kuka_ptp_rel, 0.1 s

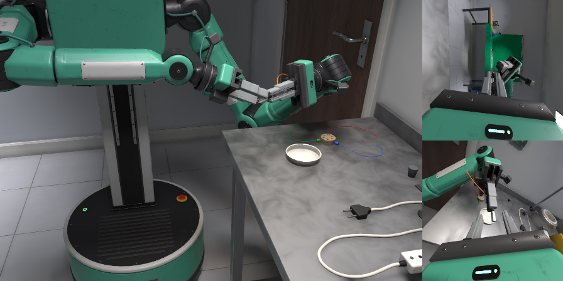R joints 90 -2 -93 88 -94 21 -36, 497 346 992, 2 91 -41, 78 24 58, 45. L joints 14 27 35 109 109 -99 -147, 488 387 988, 36 -93 -10, -15 -16 98, 8. Torso joints 544. Camera 1351 75 1369, -86 16 -49, 19 98 0

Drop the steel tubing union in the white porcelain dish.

R: PTP_REL {A1 0.29, A2 0.90, A3 0.21, A4 1.00, A5 0.03, A6 0.21, A7 0.22}
R: GRIP(69.6)
L: GRIP(6.0)
